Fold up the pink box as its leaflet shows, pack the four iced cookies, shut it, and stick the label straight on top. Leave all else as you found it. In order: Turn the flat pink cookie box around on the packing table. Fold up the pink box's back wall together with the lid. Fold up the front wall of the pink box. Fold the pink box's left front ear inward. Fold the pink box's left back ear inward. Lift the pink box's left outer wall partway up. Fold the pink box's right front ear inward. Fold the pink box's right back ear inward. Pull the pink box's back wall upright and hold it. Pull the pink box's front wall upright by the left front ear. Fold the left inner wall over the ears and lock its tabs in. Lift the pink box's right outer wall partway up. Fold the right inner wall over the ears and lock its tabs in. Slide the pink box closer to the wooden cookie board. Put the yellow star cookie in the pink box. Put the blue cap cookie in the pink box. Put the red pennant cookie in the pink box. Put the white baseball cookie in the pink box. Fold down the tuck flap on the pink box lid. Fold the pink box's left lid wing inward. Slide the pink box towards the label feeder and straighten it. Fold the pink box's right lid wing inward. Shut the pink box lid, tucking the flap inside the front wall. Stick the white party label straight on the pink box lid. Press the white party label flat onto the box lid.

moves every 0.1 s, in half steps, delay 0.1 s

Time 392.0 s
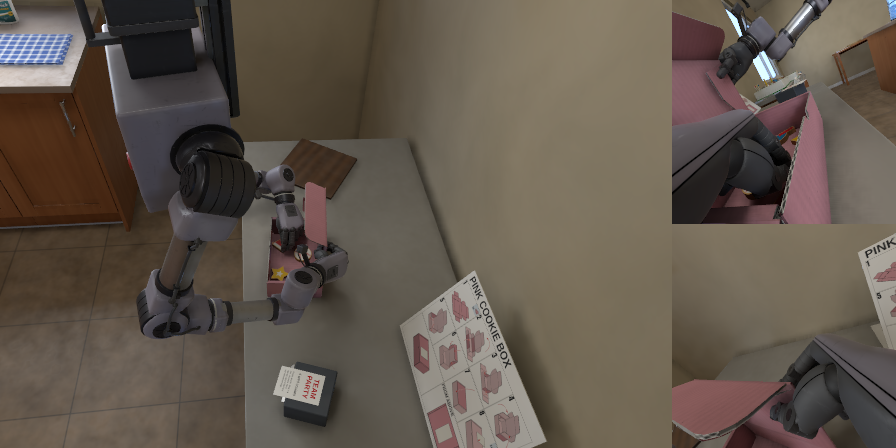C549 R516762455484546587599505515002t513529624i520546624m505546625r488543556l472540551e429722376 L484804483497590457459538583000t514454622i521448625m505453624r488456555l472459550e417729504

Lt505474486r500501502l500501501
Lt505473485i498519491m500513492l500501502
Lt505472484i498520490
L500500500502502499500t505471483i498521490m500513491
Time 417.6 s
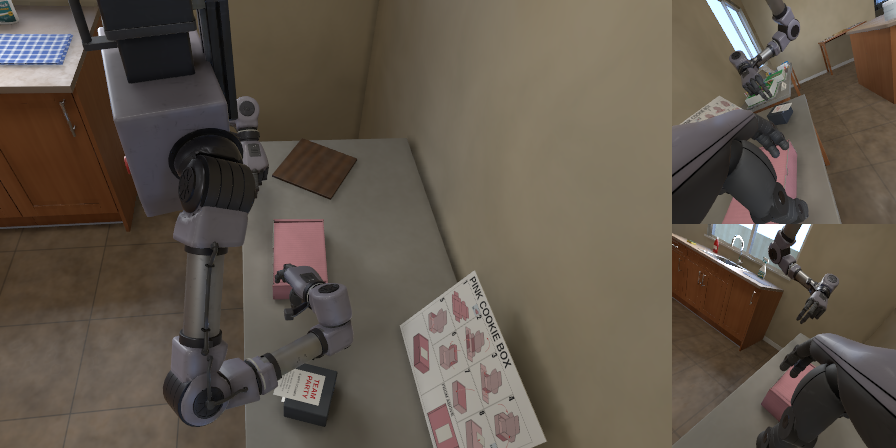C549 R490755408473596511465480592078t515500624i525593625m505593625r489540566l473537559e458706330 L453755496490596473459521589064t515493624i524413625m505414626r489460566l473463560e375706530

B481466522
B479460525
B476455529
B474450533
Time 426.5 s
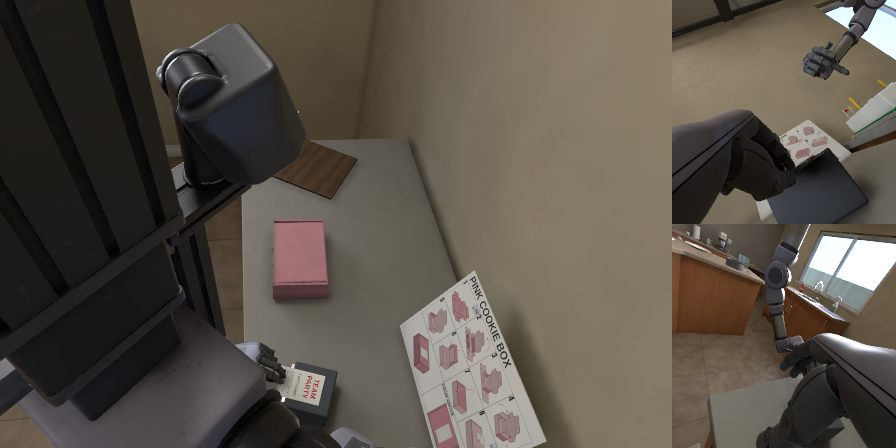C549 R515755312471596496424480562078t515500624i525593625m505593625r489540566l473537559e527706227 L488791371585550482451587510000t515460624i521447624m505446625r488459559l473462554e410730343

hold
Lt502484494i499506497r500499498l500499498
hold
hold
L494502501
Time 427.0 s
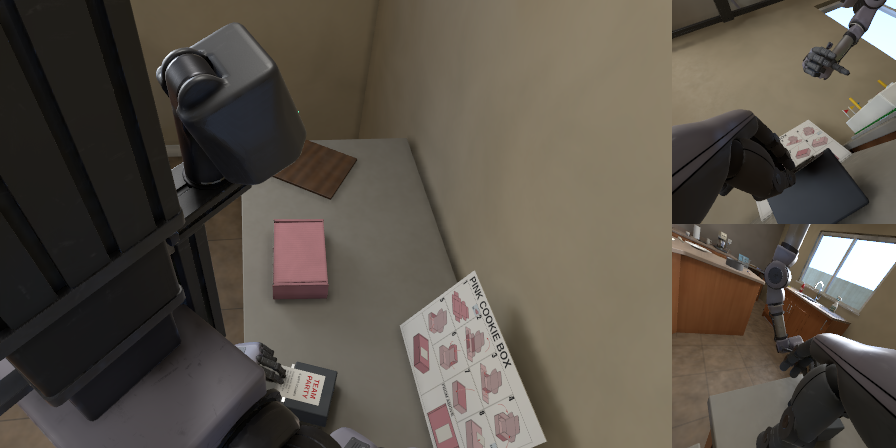C549 R515755312471596496424480562078t515500624i525593625m505593625r489540566l473537559e527706227 L488791371585550482452587510000t515460624i521447624m505446625r488458556l472460552e410730343

L488500502
L480500504
L473498505t502487494i499507497m500512494r500499499
L467496506
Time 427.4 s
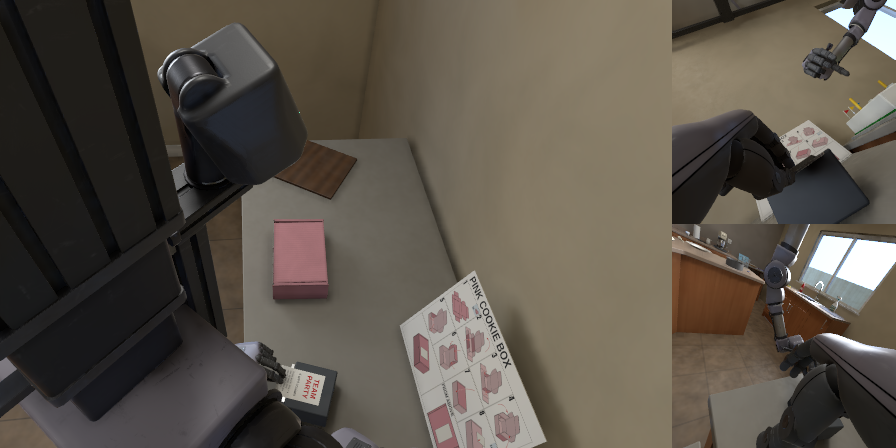C549 R516755312472596496424480562078t515500624i525593625m505593625r489540566l473537559e527706227 L488791371585549482452587510000t515458624i521446624m505445626r488458556l472460551e409730343

L473492505
L480488504
L478486505
L478482505t502488496i499508497m500508496
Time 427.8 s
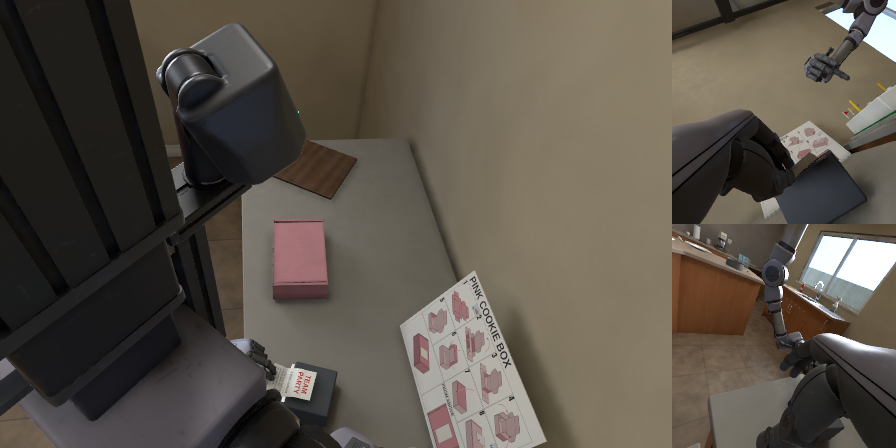C549 R515755312471596496424480562078t515500624i525593625m505593625r489540566l473537559e527706227 L482789373585550482451587510000t515458623i521446624m505448625r488457555l472460551e404729342

L478478505
L475476504
L475474504
L476468506
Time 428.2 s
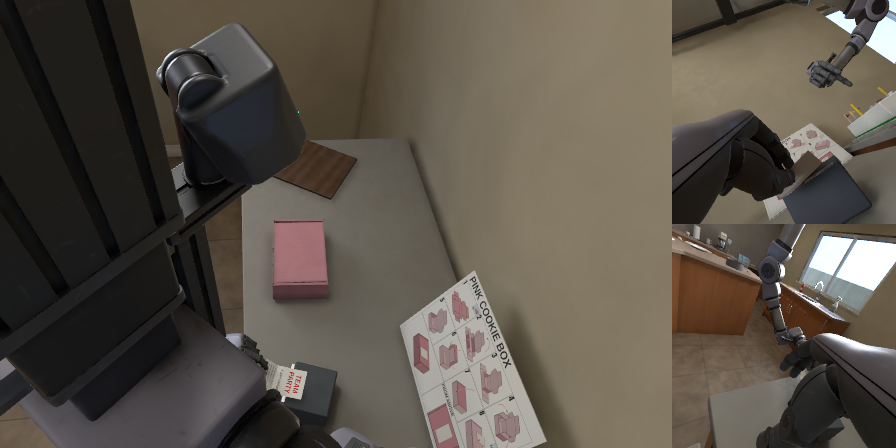C549 R515755312471596496424480562078t515500624i525593625m505593625r489540566l473537559e527706227 L477785374584550482451586510000t515458623i521446624m505449625r488457555l472460551e398728339

L476462506
L475456504
L475450504
L473446505
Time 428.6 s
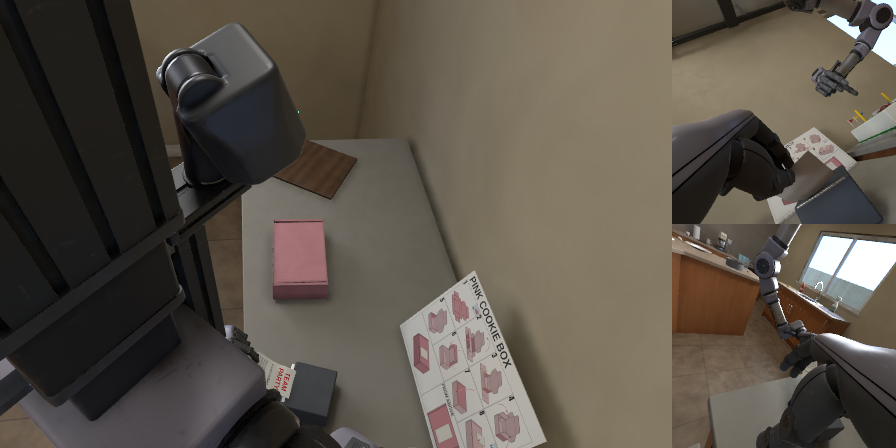C549 R515755312471596496424480562078t515500624i525593625m505593625r489540566l473537559e527706227 L471777375584551482450586510000t515458623i521446624m505449625r488457555l472460551e390726336

L473444505
L473444505
L477448503
L485466501
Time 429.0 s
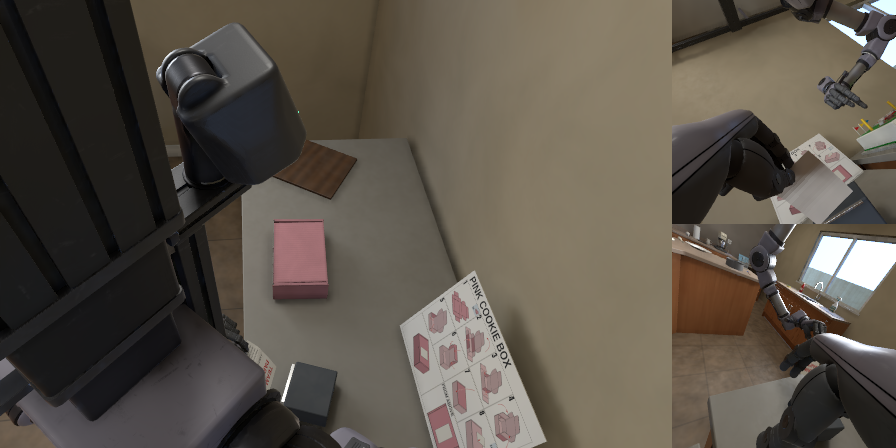C549 R515755312471596496424479562078t515500624i525593625m505593625r489540566l473537559e527706227 L465765376584551482450586510000t515458623i521446624m505449625r488457555l472460551e380722333

hold
hold
hold
hold
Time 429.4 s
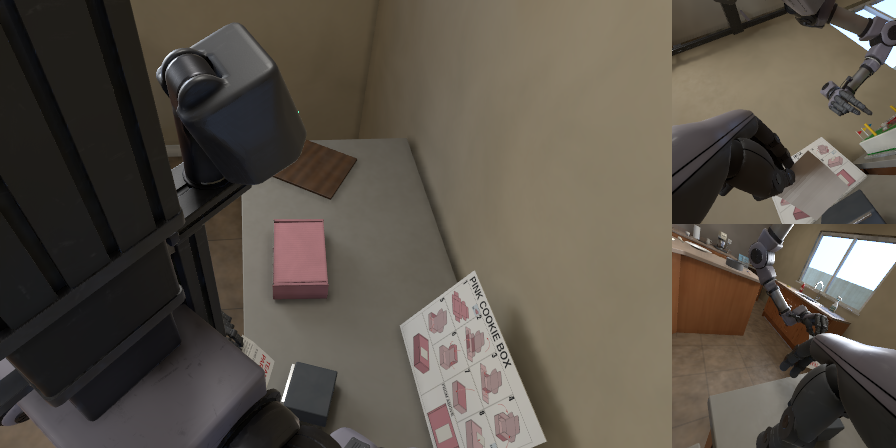C549 R515755312471596496424480562078t515500624i525593625m505593625r489540566l473537559e527706227 L464760376585550482451586510000t515458623i521446624m505449625r488457555l472460551e377720332

hold
B504500500
B515501500
B530501500
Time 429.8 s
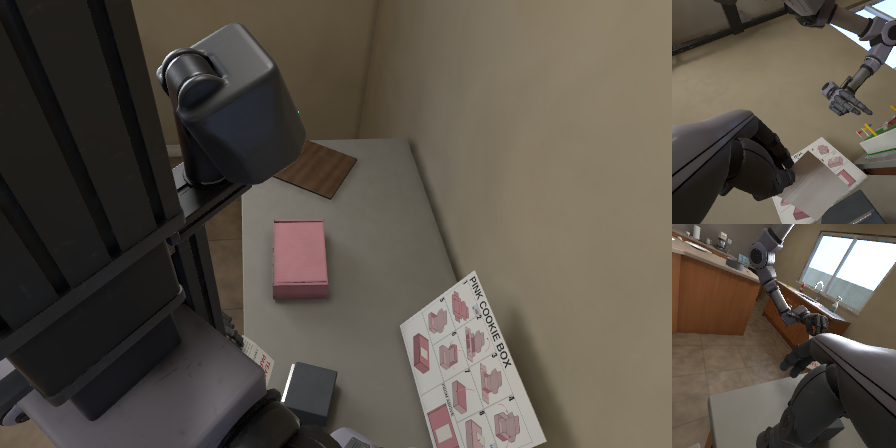C549 R515755312471596496424480562078t515500624i525593625m505593625r489540566l473537559e528706227 L464760377585550482451586510000t515458623i521446624m505449625r488457555l472460551e377720333

B544502500
B552502500
B557502500
B555501500
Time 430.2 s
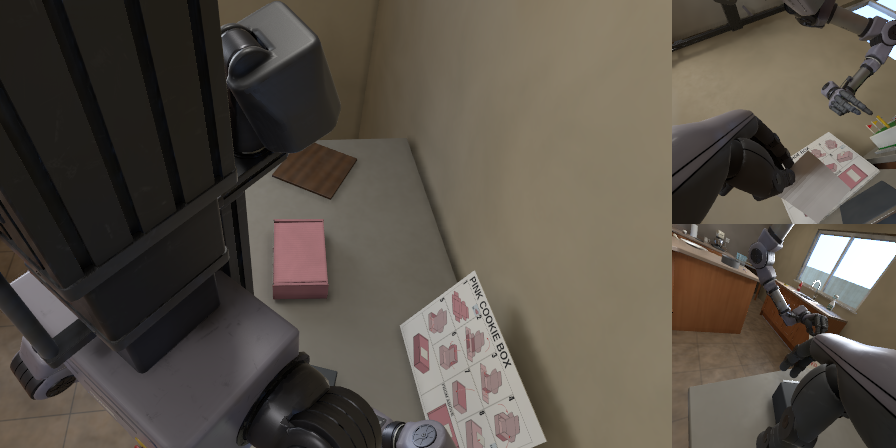C549 R525755326471596496424480562078t515500624i525593625m505593625r489540566l473537559e537706241 L473760391585550482451587510000t515458623i521446624m505449625r488457555l472460551e387720346

B549501500
B539501500
B525501500
hold
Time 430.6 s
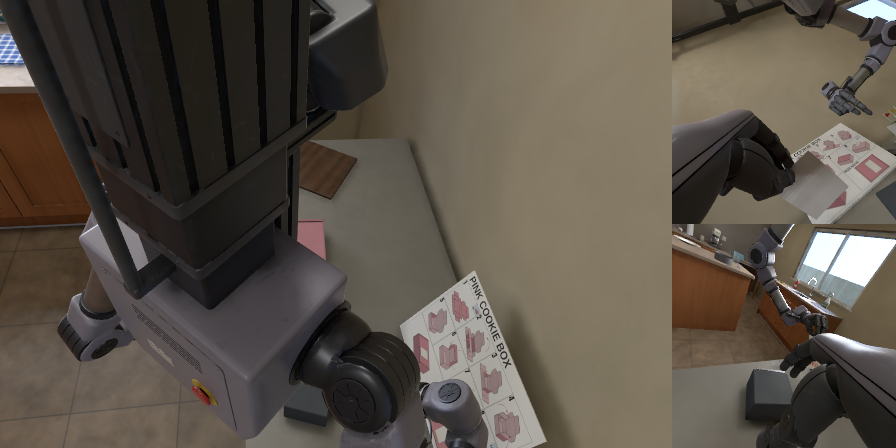C549 R538755344471596496424480562078t515500624i525593625m505593625r489540566l473537559e550706259 L486760409585550482451587510000t515458623i521446624m505449625r488457555l472460551e399720364

Lt500488496i499509497
hold
L501500502
hold
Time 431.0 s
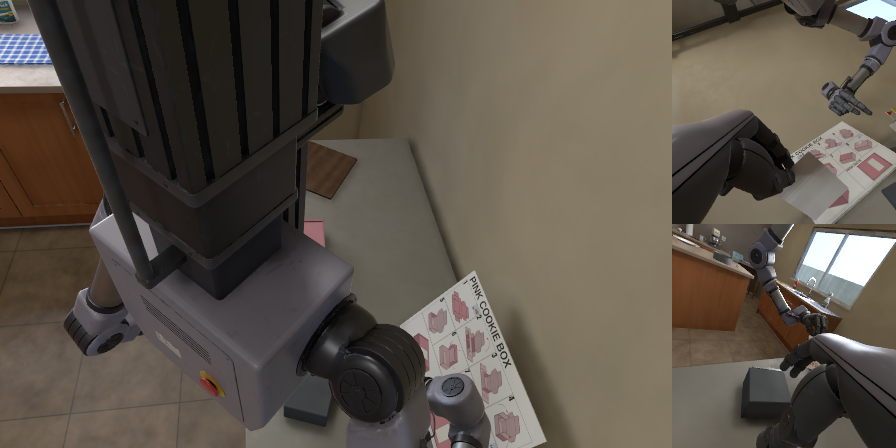C549 R539755345471596496424480562078t515500624i525593625m505593625r489540566l473537559e551706260 L487760410585550482451586510000t515458624i521447625m505449625r488457555l472460551e400720366

hold
L499500507
L503500544500494500500
L505498584500488500500
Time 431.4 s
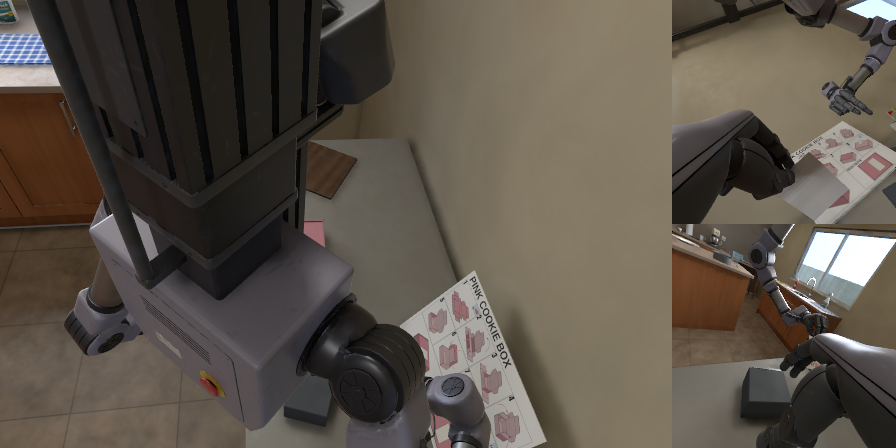C549 R539755345471596496424480562078t515500624i525593625m505593625r489540566l473537559e551706260 L487760411585550482451587510000t515458624i521447625m505449625r488457555l472460551e401721366

L506498604500484500500
L505498606500484500500
L505498602500484500500
L506498604500484500500
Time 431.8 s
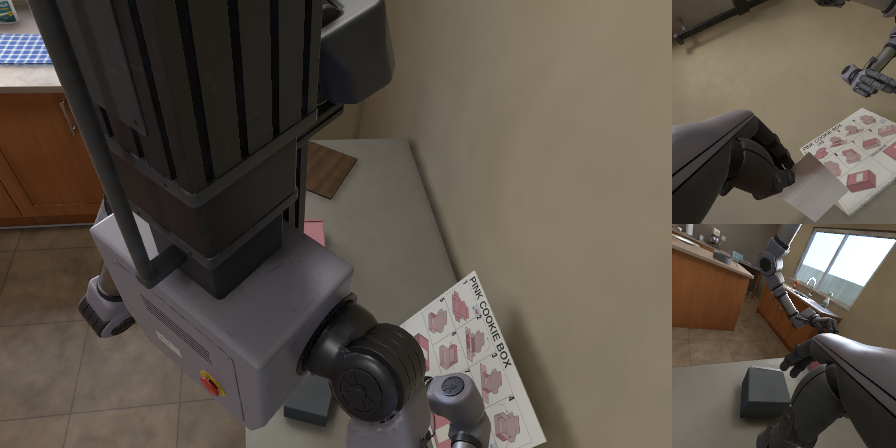C549 R539755345471596496424480562078t515500624i525593625m505593625r489540566l473537559e551706261 L489760431586550491450587505000t515458624i521447625m505449625r488457555l472460551e403723378

L506500604501482502500
L507500605501482502500
L505498602500484500500
L506498595500486500500
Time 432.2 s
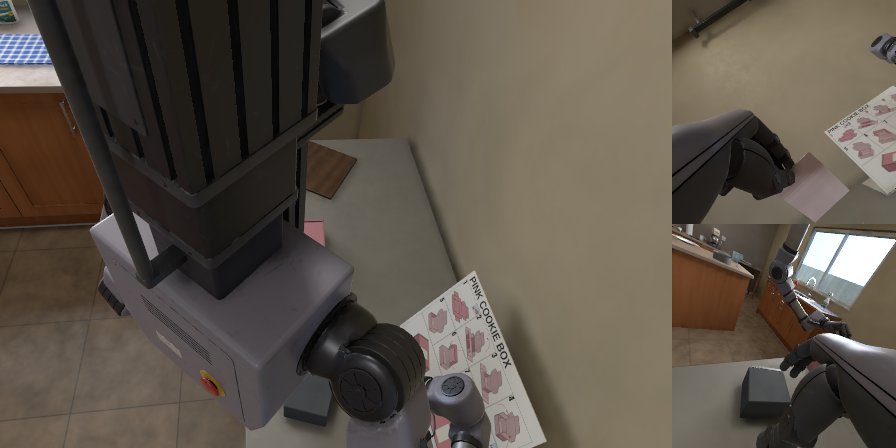C549 R539755345471596496424480562078t515500624i525593625m505593625r489540566l473537559e551706260 L490760454587550501450587499000t515458624i521447625m505449625r488457555l472460551e408725392

L504498562503490501500
hold
hold
hold
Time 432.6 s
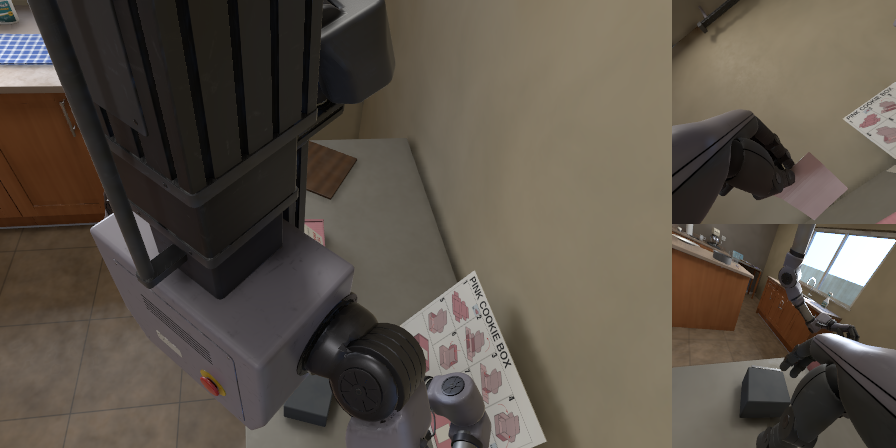C549 R539755345471596496424480562078t515500624i525593625m505593625r489540566l473537559e551706261 L491759468586550507450587496000t515458624i521447625m505449625r488457555l472460551e413725400

hold
hold
L499514498507502501500
L497528499514504501500
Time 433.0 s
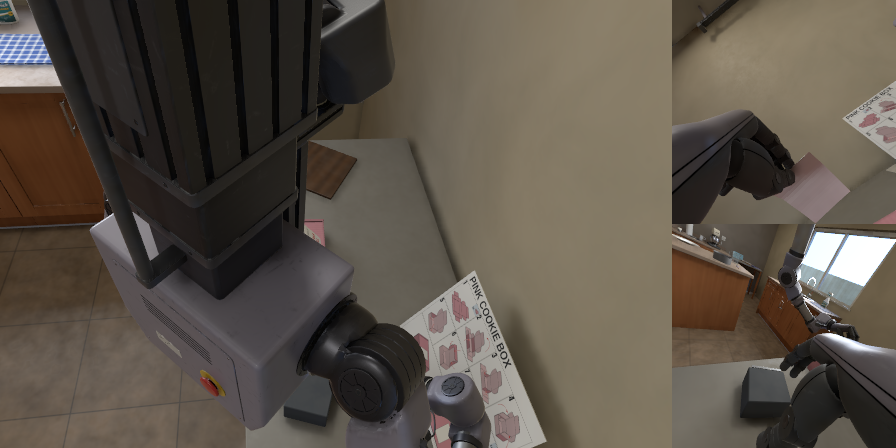C549 R539755345471596496424480562078t515500624i525593625m505593625r489540566l473537559e551706261 L491759467586550507450587496000t515458624i521447625m505449625r488457555l472460551e413725400

L497532499517506502500
L496530497517506502500
L496520497
hold
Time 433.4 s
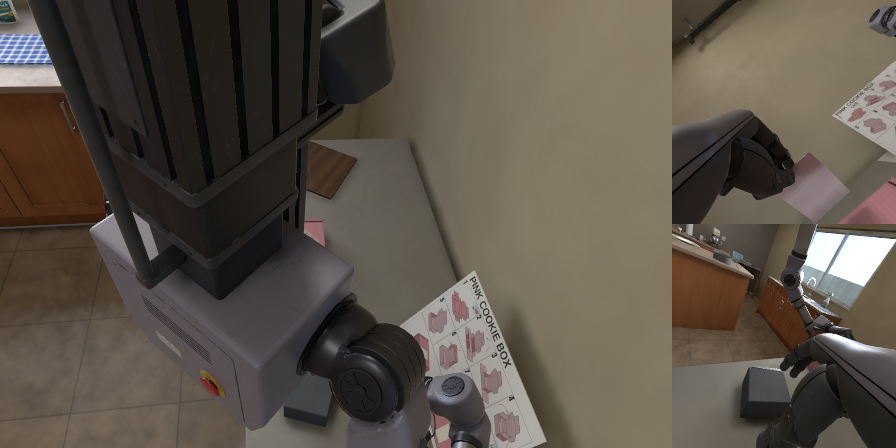C549 R539755345471596496424480562078t515500624i525593625m505593625r489540566l473537559e551706261 L490766467586550510449586509000t515458624i521447625m505449625r488457555l472460551e417725403

hold
hold
L501512502500502500500t502488495i499509496
L498522501
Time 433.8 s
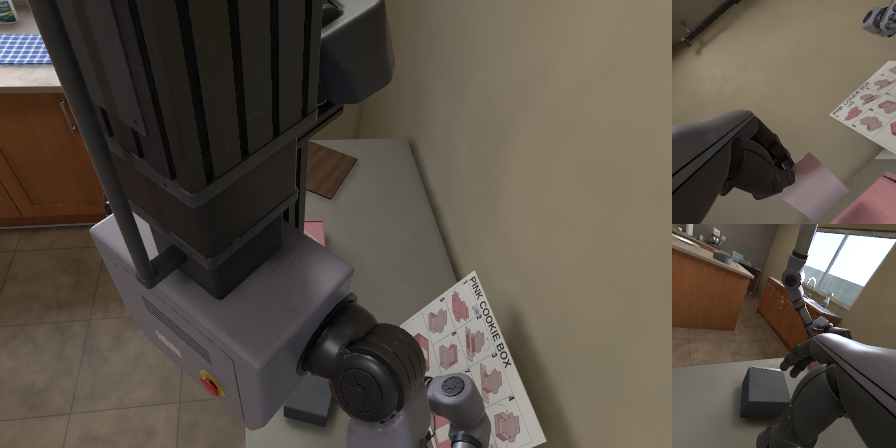C549 R539755345471596496424480562078t515500624i525593625m505593625r489540566l473537559e551706261 L490767467586550510449586509000t515458624i521447625m505449625r488457555l472460551e417725403

L496526500500502500500
L488526499
L484528500
L484528500
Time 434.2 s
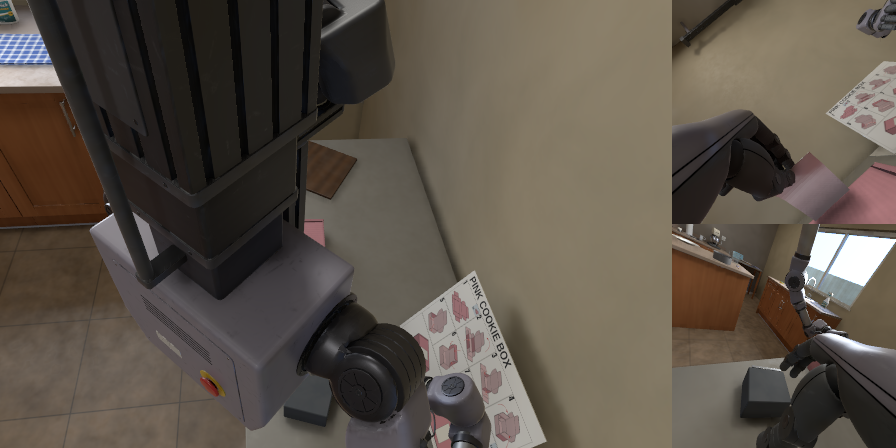C549 R539755345471596496424480562078t515500624i525593625m505593625r489540566l473537559e551706261 L489772467586550509450586510000t515459623i521447624m505449625r488457555l472460551e420725406

L483528498498500501500
L486528499497498504500
L488524499495498512500
L491522500494496522500
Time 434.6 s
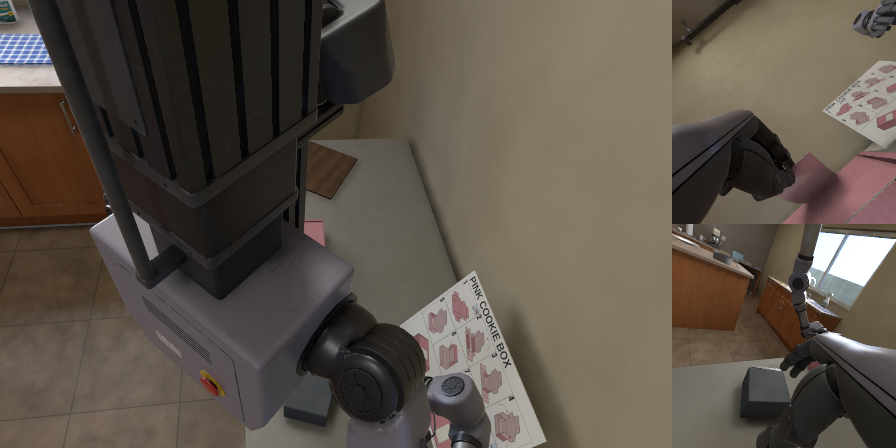C549 R539755345471596496424480562078t515500624i525593625m505593625r489540566l473537559e551706261 L485779467585551509448585508000t515459623i521447624m505449625r488457555l472460551e423724409

L493518499494494531500
L497514499494494535500
L500510500492496536500
L503506501492496536500
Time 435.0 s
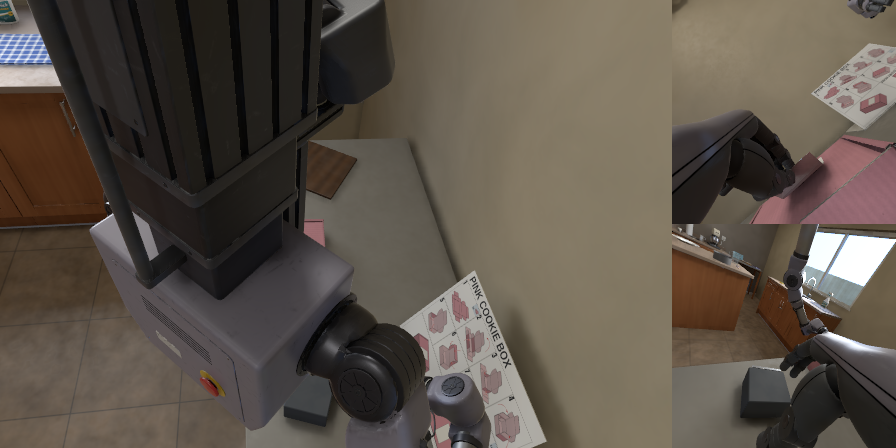C549 R539755345471596496424480562078t515500624i525593625m505593625r489540566l473537559e551706261 L483783467573568509432573503000t515459623i521447624m505449625r488457555l472460551e416724404

L502504499492496536500
L502506499494496535500
L500506500493496538500
L502508499492496536500
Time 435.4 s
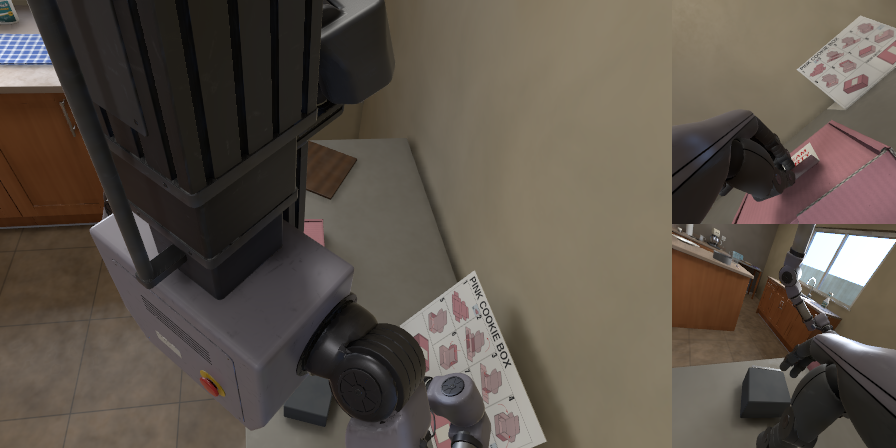C549 R539755345471596496424480562078t515500624i525593625m505593625r489540566l473537559e551706261 L483785467552585507415552497000t515459624i521448624m505449625r488457555l472460551e409723401

L503508496492498536500
L503510496490498537500t502483494i500505497m500507496
L503510496492498536500t502482494i500503499m500507497
L502510495493500538500
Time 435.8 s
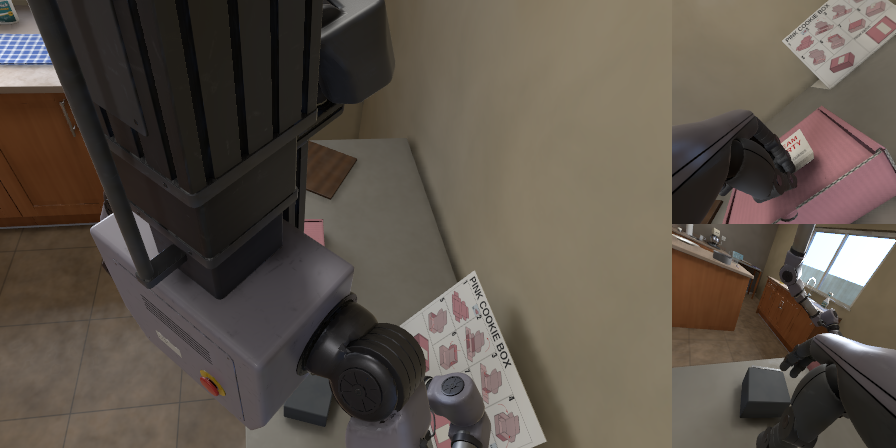C549 R539755346471596496424480562078t515500624i525593625m505593625r489540566l473537559e551706261 L483786467527596503404527493000t515464625i521451623m505448624r488457555l472460551e406721404

L503508496495500537500t501489496i500499501m500503499r500500501
L503504501496500534500t502489496i500502499m500503499
L501506502497500524500t502488495i500503498m500504498r500501501
L500510500498500513500t502487495i500504499
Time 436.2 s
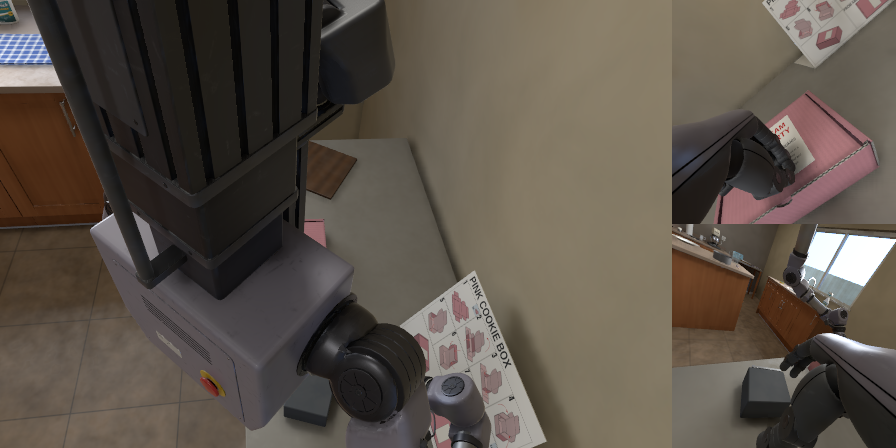C549 R539755345471596496424480562078t515500624i525593625m505593625r489540566l473537559e551706261 L482788466501600500400501492000t515458624i521449624m505451624r488457556l472460551e409721407

L499508498t502486494i500505498m500505497
Lt502486494
Lr500499499
Lt501494498i500501500m500501500r500499498l500499498
Lt500500499i500498501m500498501
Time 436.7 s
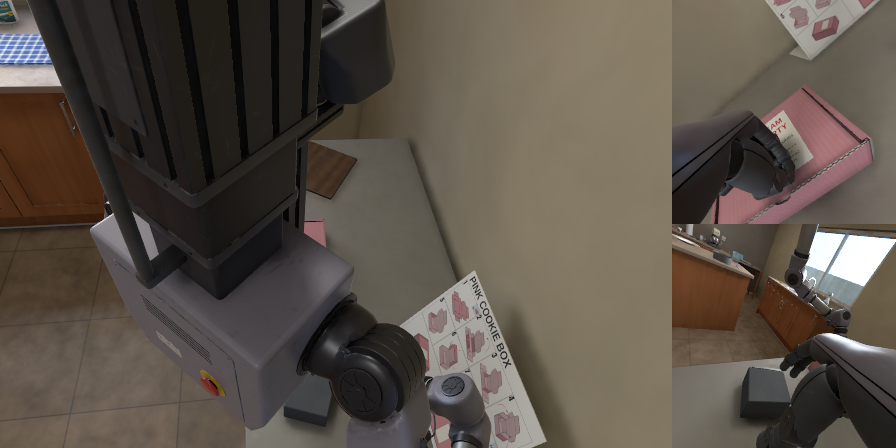C549 R539755345471596496424480562078t515500624i525593625m505593625r489540566l473537559e551706261 L482789466495600499400495492000t515457623i521449624m505452623r488457556l472460551e411722408

Lt500511502i501486504m500486504r500501501l500500501
Lt500534503i503471505m500466505r500503506l501503505
Lt500545501i504455502m500455502r501504508l501504507
Lt500543498i504459500m500455498r500501509l500502507
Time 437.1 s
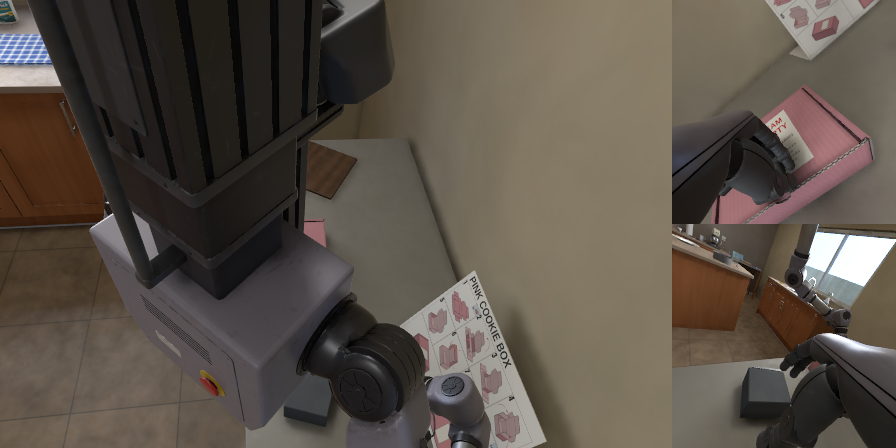C549 R539755345471596496424480562078t515500624i525593625m505593625r489540566l473537559e551706261 L482788466495600500400495492012t515467625i522441626m505440626r488458557l472461552e411721408

Li504460494m500463495r500500506
Lt500509498i503474492m500473494l500499503
L503510496499500503500t500502500m500480496
Li500501500m500488498
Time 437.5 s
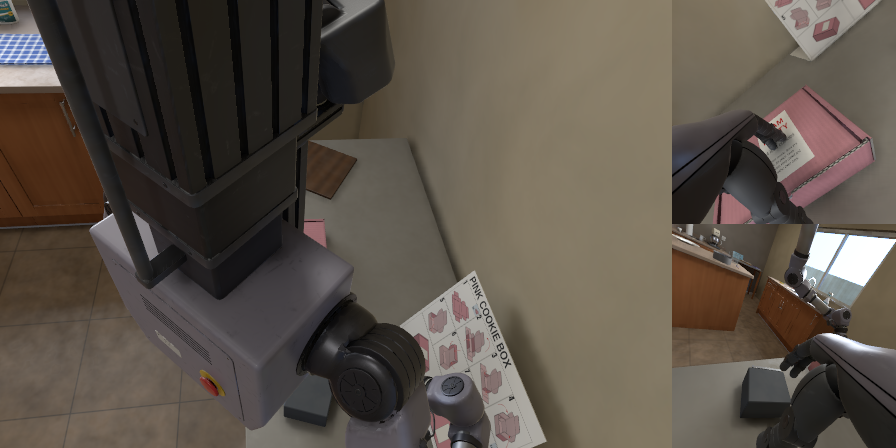C549 R539755345471596496424480562078t515500624i525593625m505593625r489540566l473537559e551706261 L482788466496600500400496492096t515509624i526394624m505395623r489460566l473463559e410721408

Li499506502m500495500
Li499506502m500500501
Li500504501m500504502
Lm500507503
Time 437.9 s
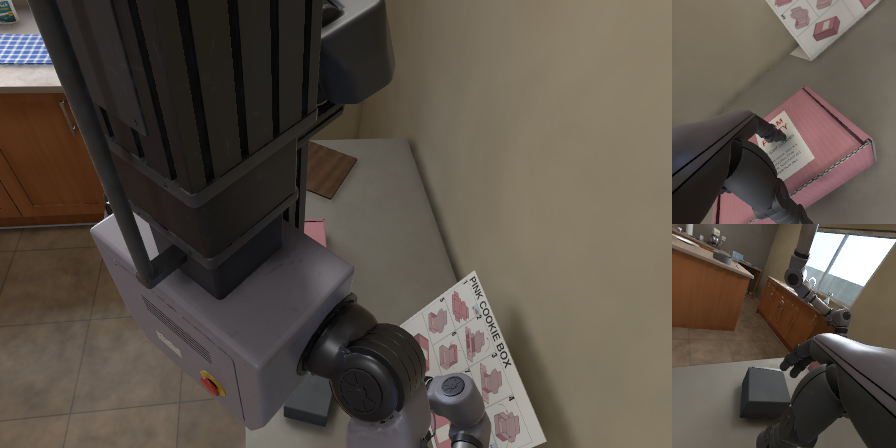C549 R539755345471596496424480562078t515500624i525593625m505593625r489540566l473537559e551706261 L482789466496600500400496492096t515509624i526397625m505385621r489460566l473462560e411722408

Li500502500m500508503
Lm500510503
Li500499499m500511503
Li500497498m500512503
Li500496498m500513503
Li501494497m500513503
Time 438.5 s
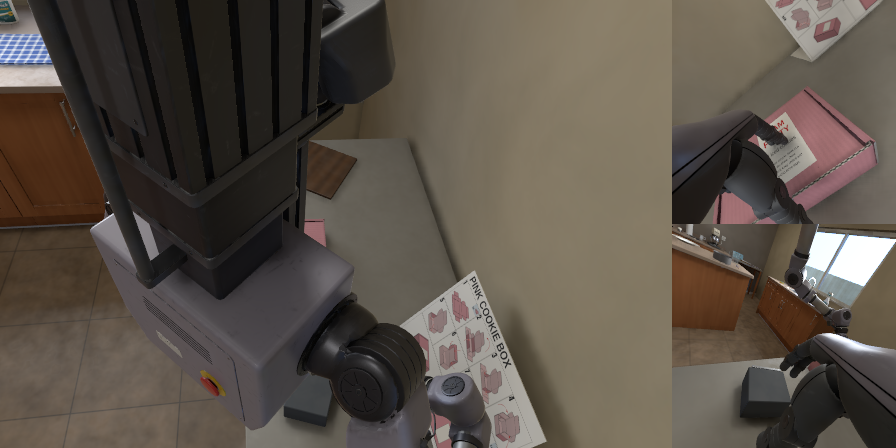C549 R539755345471596496424480562078t515500624i525593625m505593625r489540566l473537559e551706261 L483788466497600500400497492096t515509624i525402627m505390624r489460566l473462560e411722408

Li501492496m500514502
L491510496i501492497m500514502
Li500496499m500513502
Li500499500m500511502
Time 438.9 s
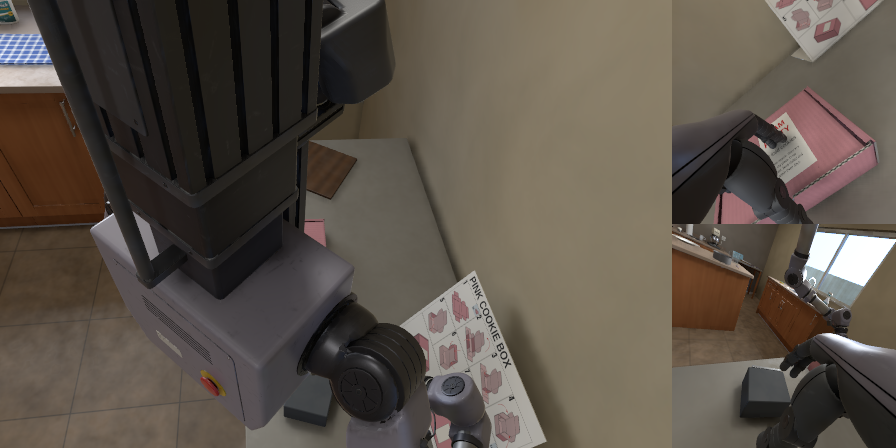C549 R539755346471596496424480562078t515500624i525593625m505593625r489540566l473537559e551706261 L483788466497600500400497492096t515509624i526398626m505396625r489460566l473462560e411722408

Lm500511501
L494510497
L499506498498500508500
L506502499498500513500m500507501
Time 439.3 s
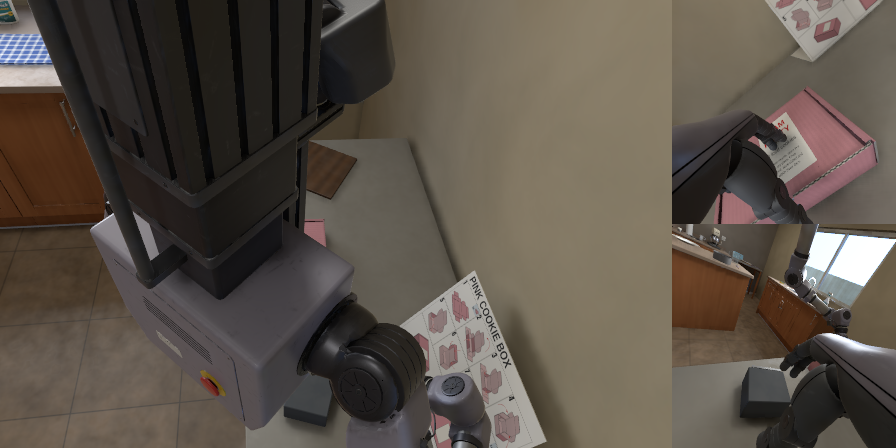C549 R539755345471596496424480562078t515500624i525593625m505593625r489540566l473537559e551706261 L483788466496600500400496492096t515509624i526397625m505400625r489460566l473462560e411722408

L512500501498500513500
L514498501499500512500m500503501
L519498501m500500501
L526500502498500505500m500496501
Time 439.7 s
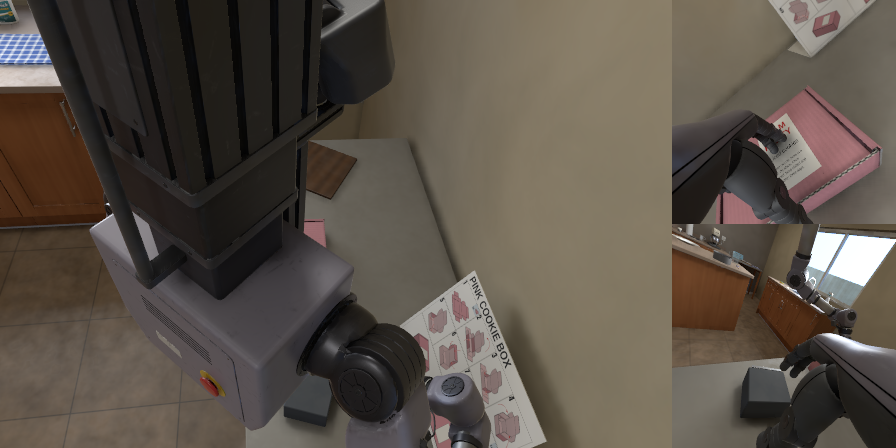C549 R539755345471596496424480562078t515500624i525593625m505593625r489540566l473537559e551706261 L486787467489599500401489492092t515509624i526397625m505407626r489460566l473462560e416722410

L530500502m500493500
L530502502m500491500
L532504501m500490500
L530504500m500490499
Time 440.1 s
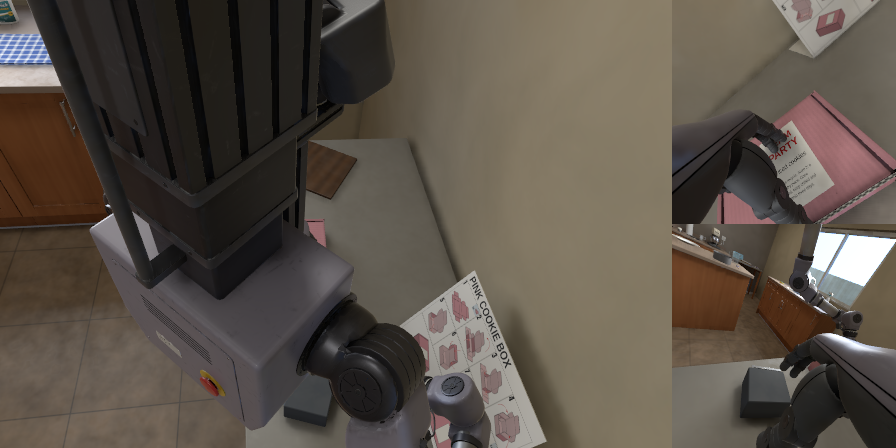C549 R539755345471596496424480562078t515500624i525593625m505593625r489540566l473537559e551706261 L491787467488599499401488492093t515509624i526397625m505405626r489460566l473462560e420723411

L520504498m500489499
Lm500490499
hold
Lm500493500
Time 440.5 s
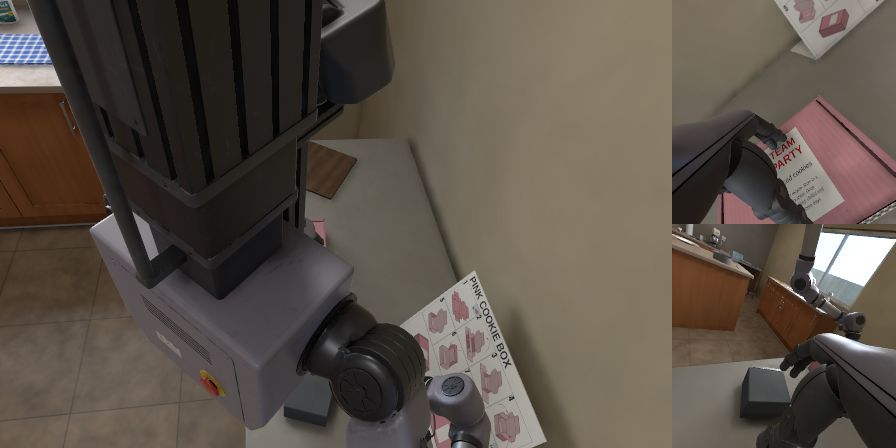C549 R539755345471596496424480562078t515500624i525593625m505593625r489540566l473537559e551706261 L495786468488599499401488492096t515509624i526397625m505398625r489460566l473462560e424724411

L502504499499498498500
L502500499501490490500
L504498498504480482500m500497499
L502496499502472483500m500503500
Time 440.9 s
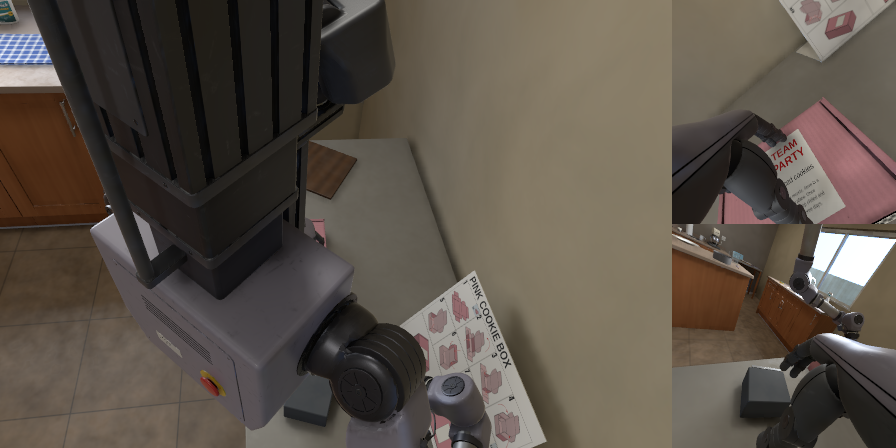C549 R539755345471596496424480562078t515500624i525593625m505593625r489540566l473537559e551706261 L496786468493600500401493487096t515509624i526397625m505392625r489460566l473462560e423724410

L503496501501468490500m500505500
L503498501502466495500
L502500499501464497500
L499504498500466500500m500501500
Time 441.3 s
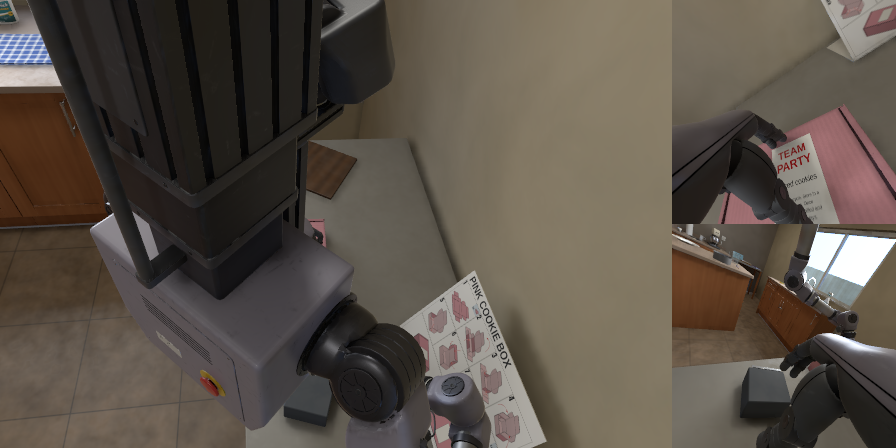C549 R539755345471596496424480562078t515500624i525593625m505593625r489540566l473537559e551706261 L496786468501600500407500463096t515509624i526397625m505396625r489460566l473462560e419725405

L500506500501470502500
L500514500500482500500
L500520500500494500500
L500516500
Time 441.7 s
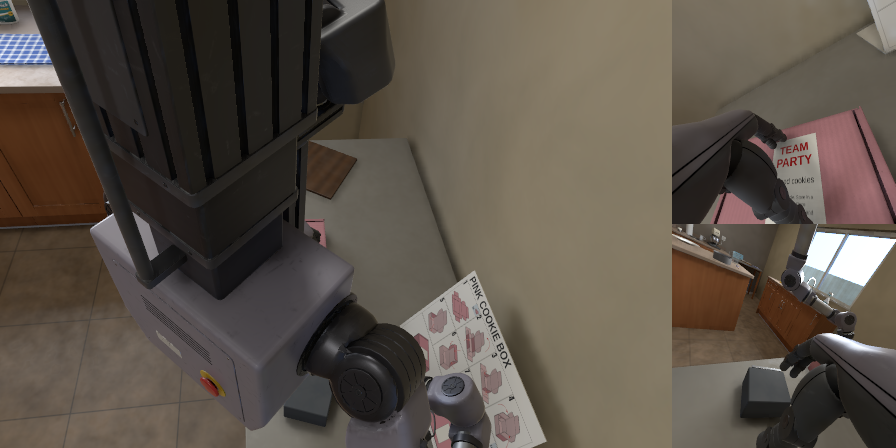C549 R539755345471596496424480562078t515500624i525593625m505593625r489540566l473537559e551706261 L496788468500600500415500447096t515509624i526397625m505397625r489460566l473462560e419726402

L499506498
L497496499
L497486499499502503500m500499501
L501484502498514501500
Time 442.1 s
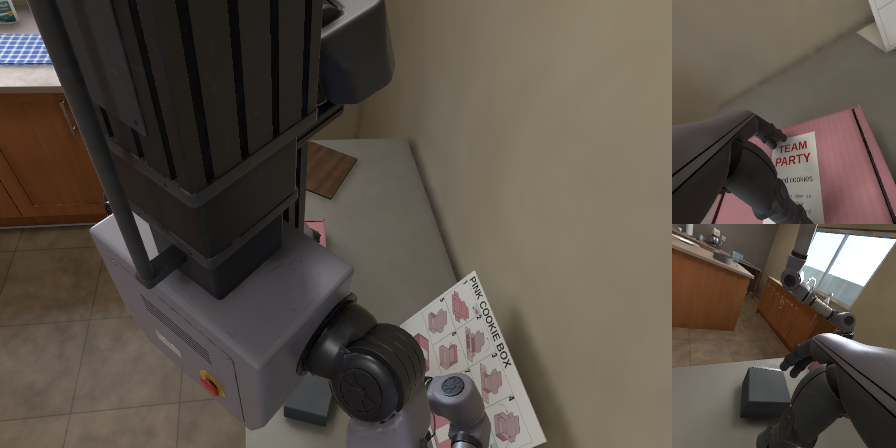C549 R539755345471596496424480562078t515500624i525593625m505593625r489540566l473537559e551706261 L496788467500600500415500447096t515509624i526397625m505397625r489460566l473462560e418726401

L500490500500526500500
L500496500500534500500
L500500500500536500500
L501500502500536500500
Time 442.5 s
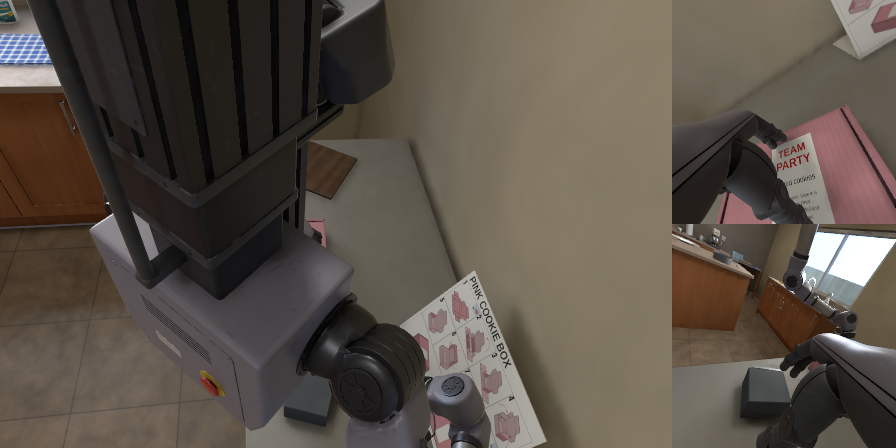C549 R539755345471596496424480562078t515500624i525593625m505593625r489540566l473537559e551706261 L496786467500600500406500465096t515509624i526397625m505397626r489460566l473462560e418725404

L500500500500538500500
L500500500500538500500
L500500500500538500500
L500500500498538501500
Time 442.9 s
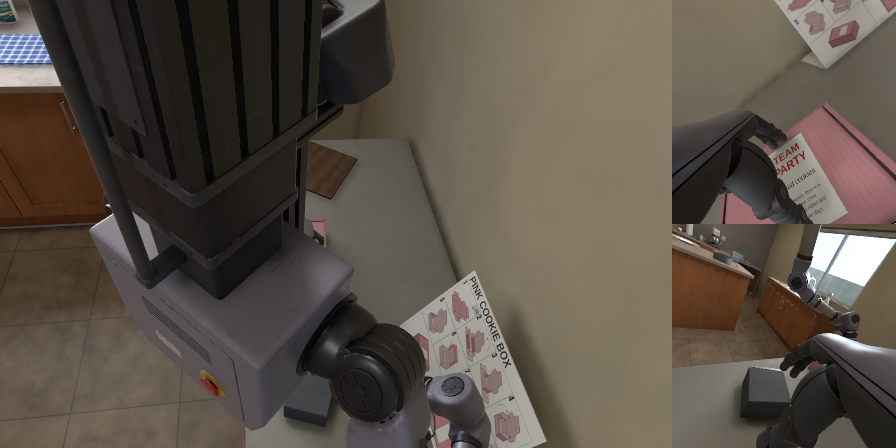C549 R539755345471596496424480562078t515500624i525593625m505593625r489540566l473537559e551706261 L496786468500600501400500492096t515509624i526397625m505397626r489460566l473462560e421724409

L500500500498536501500
L500500500500536500500
L500500500500536500500
L500502500500534500500
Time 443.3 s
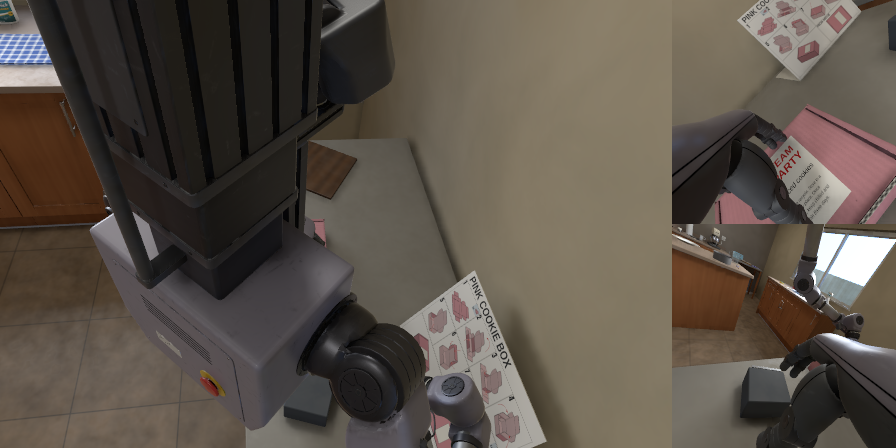C549 R539755345471596496424480562078t515500624i525593625m505593625r489540566l473537559e551706261 L496786467500600500403500523096t515509624i526397625m505397626r489460566l473462560e426722416

L501504502500530500500
L500514500498520501500
L499520498
L499514498
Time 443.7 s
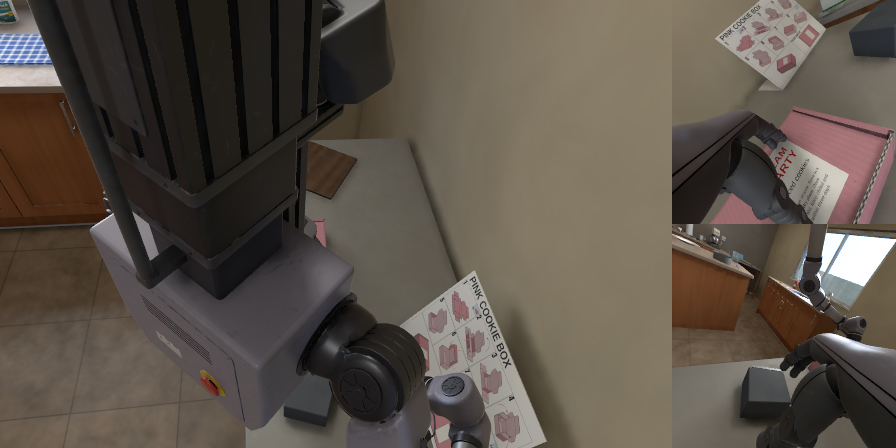C549 R539755345471596496424480562078t515500624i525593625m505593625r489540566l473537559e551706261 L496788468500600500407500538096t515509624i526397625m505397626r489460566l473462560e430721419

hold
L499508498
hold
hold
L499484498t500503499i500497499m500496500
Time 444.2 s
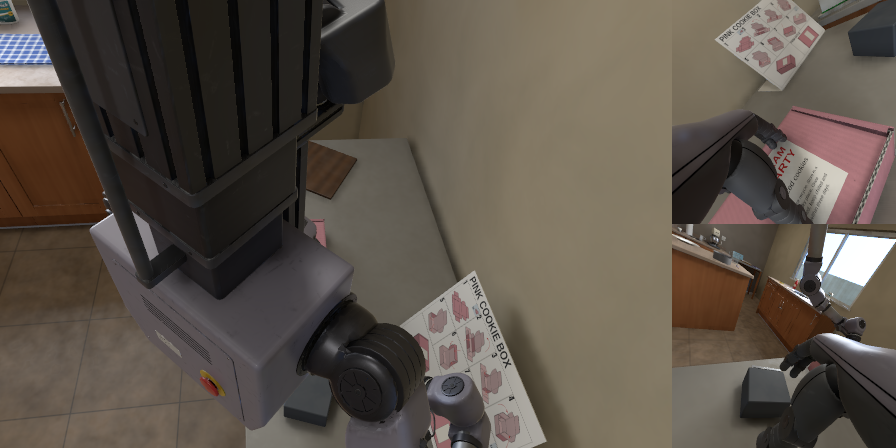C549 R539755345471596496424480562078t515500624i525593625m505593625r489540566l473537559e551706261 L496788468501600499408501538096t515509624i526397625m505397625r489460566l473462560e430721419

L496460493m500495500
L488448477498502501500m500497500
L474452457495504498500
L464458433490506499500
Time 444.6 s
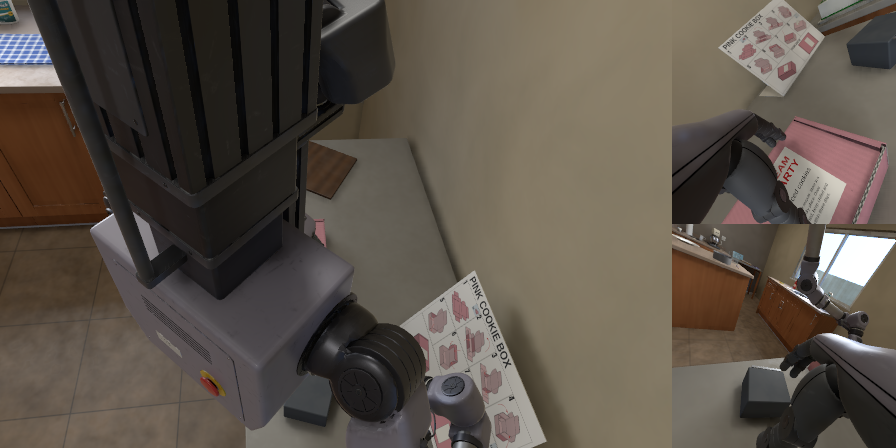C549 R539755345471596496424480562078t515500624i525593625m505593625r489540566l473537559e551706261 L495780464501600499408501539096t515512623i526395624m505393625r489460566l473462560e426721417

L455462417489510497500
L453464409487510498500
L451466410487510498500
L454466411486510496500
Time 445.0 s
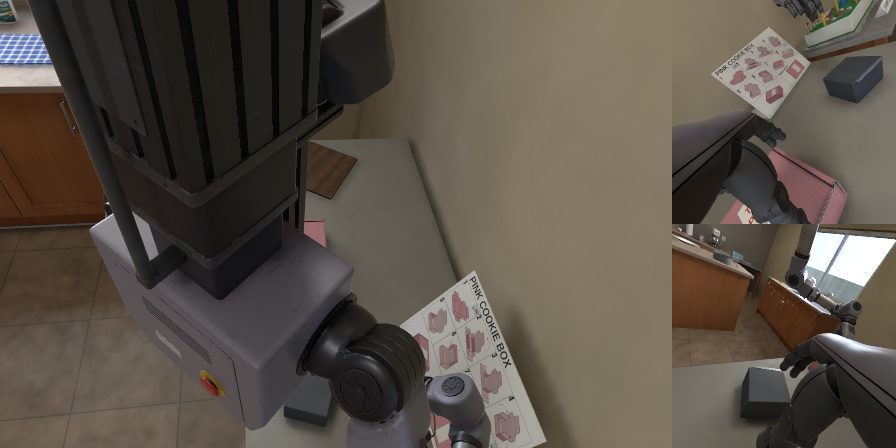C549 R539755345471596496424479562078t515500624i525593625m505593625r489540566l473537559e551706261 L485772446502600491410505544096t515512623i526394624m505393625r489460566l473462560e412722409

L451464410486510496500
L452466412486510496500
L454466411486510496500
L453464409486510496500
